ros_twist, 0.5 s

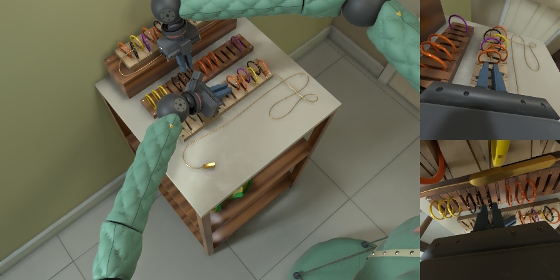R 899 40 79, -26 2 -97, -5 -100 -1, 11. L 780 -10 37, -5 -90 -42, -100 5 0, 9. Camera 337 422 1017, 32 -26 -91, -67 -74 -2

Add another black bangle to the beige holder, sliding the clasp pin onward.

right_twist: {linear: {x: -0.001, y: 0.000, z: -0.026}, angular: {x: 0.00, y: 0.00, z: 0.00}}
right_gripper: {position: 0.011}
left_twist: {linear: {x: -0.004, y: -0.060, z: -0.004}, angular: {x: 0.00, y: 0.00, z: 0.00}}
left_gripper: {position: 0.009}
